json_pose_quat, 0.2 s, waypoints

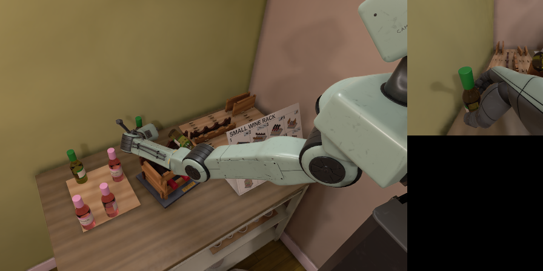R 817 262 87, 65 16 -74, 24 -97 0, 60, tips 19 17 149, 31 95 150, 8 96 150, -13 48 79. Base. Camera -141 429 1012, 63 -34 -70, -42 -91 6
{"arm": {"position": [0.817, 0.262, 0.087], "rotation": [0.044, -0.927, -0.112, -0.355], "gripper": 0.060, "thumb": [0.019, 0.017, 0.149], "index": [0.031, 0.095, 0.150], "middle": [0.008, 0.096, 0.150], "ring": [-0.013, 0.048, 0.079]}, "base": [0.000, 0.000, 0.000]}

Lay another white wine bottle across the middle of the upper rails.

{"arm": {"gripper": 0.050, "thumb": [0.019, 0.024, 0.149], "index": [0.031, 0.090, 0.150], "middle": [0.008, 0.091, 0.150]}}
